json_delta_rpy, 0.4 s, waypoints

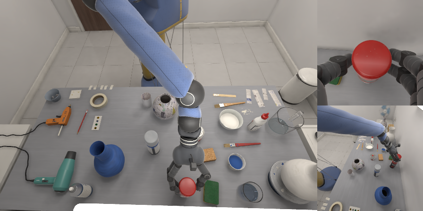R 970 -787 210, 47 -46 -75, -70 -72 0, 57, tips 0 -40 176, 15 40 178, -15 41 178. Camera 957 -882 874, -41 34 -85, 69 72 -5

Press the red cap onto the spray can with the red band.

{"arm": {"position": {"x": -1.3, "y": -1.3, "z": -32.0}, "rotation": {"roll": 0.2, "pitch": 0.0, "yaw": -0.5}, "grip": 0.28, "thumb": {"thumb_x": 0.0, "thumb_y": 28.2, "thumb_z": -7.9}, "index": {"index_x": 0.0, "index_y": -22.8, "index_z": -5.0}, "middle": {"middle_x": 0.0, "middle_y": -23.8, "middle_z": -5.1}}}
